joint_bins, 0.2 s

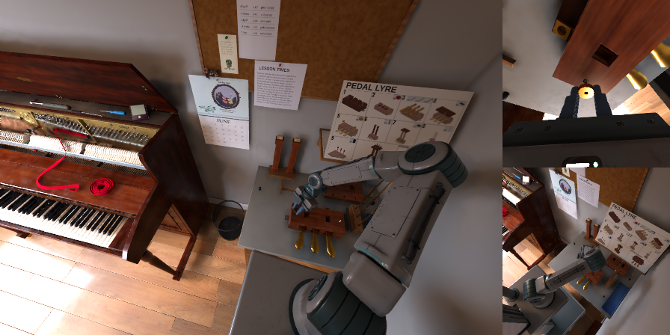R joints 30 65 40 114 -51 33 -87, 461 74 109, -18 21 -96, -76 -65 0, 23. Torso joints 593. Base. Camera -2 172 921, 62 18 -76, 28 -96 0

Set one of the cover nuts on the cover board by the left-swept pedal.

127 129 127 127 127 127 128 1 128 128 128 128
